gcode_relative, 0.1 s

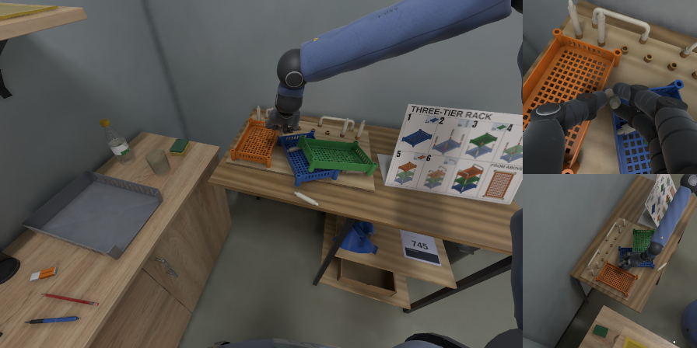R 875 -125 130, 63 -4 -78, -3 -100 3, 6, tips 0 -15 176, 15 13 177, -15 15 178. Base. Camera 137 -9 629, 69 -3 -72, -5 -100 0

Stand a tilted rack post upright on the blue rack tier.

G91 G1 X1.5 Y0.5 Z1.6 A-0.2 B1.8 C0.0 S0.0
